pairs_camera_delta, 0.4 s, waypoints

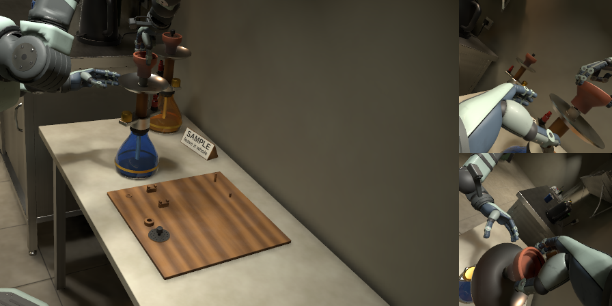R -238 -269 1435, -14 87 47, -44 -48 76, 58, tips 13 4 105, 21 74 105, 6 75 105, -8 36 47. L -348 -209 1495, 96 25 -14, -24 42 -88, 76, tips 12 5 104, 18 -83 105, 3 -84 105, -10 -83 102. Base. Camera 834, 15 -87 -46

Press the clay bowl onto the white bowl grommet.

R: position x=-2 y=+8 z=+4 rotation rx=+0.0 ry=+0.0 rz=+0.0 grip=-15 thumb thumb_x=+3 thumb_y=+43 thumb_z=-11 index index_x=-2 index_y=-22 index_z=-3 middle middle_x=+0 middle_y=-24 middle_z=-5 ring ring_x=+0 ring_y=+0 ring_z=+0 | L: position x=+0 y=+0 z=+0 thumb thumb_x=+0 thumb_y=+0 thumb_z=+0 index index_x=+0 index_y=-1 index_z=+0 middle middle_x=+0 middle_y=+0 middle_z=+0 ring ring_x=+0 ring_y=+0 ring_z=+0 | base forward=+0 left=+0 turn_left=+0.0
